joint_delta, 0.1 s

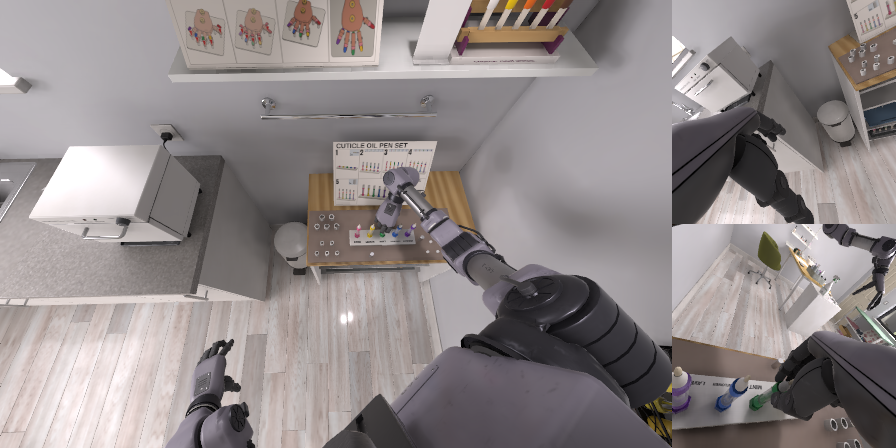R joints 10 30 72 61 -105 -121, 351 -419 121, 0 0 -100, -42 91 0, 12, tips 15 33 124, 22 60 125, 5 59 125, -11 40 65, -27 38 59. L joints -31 7 135 12 -68 -10, 300 260 229, 0 0 -100, -97 26 0, 96, tips 15 12 123, 26 -105 124, 5 -106 125, -16 -106 122, -40 -102 103. Torso joints 651. Base. Camera 206 -37 960, 31 -25 -92, -63 -78 0

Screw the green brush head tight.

R482515515533532549488t501514495i500495498m500494497r500500497l500500498 L500499500500500499500t500500500m500500500
